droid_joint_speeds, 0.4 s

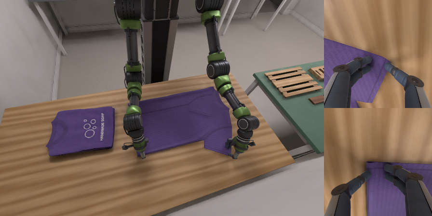R joints 11 20 89 12 -70 162, 645 -310 821, 0 0 -100, -99 -11 0, 30, tips 0 -24 145, 12 23 146, -12 23 146. L joints 0 46 45 16 -54 155, 786 196 819, -1 0 -100, 94 -34 -1, 30, tips 0 24 146, 12 -23 147, -12 -23 147. Torso joints 571. Base. Camera 892 -325 1663, -49 22 -84, 29 95 8

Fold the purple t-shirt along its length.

[0.00, 0.00, -0.03, 0.00, 0.02, 0.00, 0.76, 0.000, 0.000, 0.000, 0.000, 0.000, 0.000, 0.000, 0.000, 0.000, 0.00, 0.03, -0.09, 0.01, 0.05, -0.02, 0.76, 0.000, 0.000, 0.000, 0.000, 0.000, 0.000, 0.000, 0.000, 0.000, -0.001, 0.000, 0.000, 0.000]
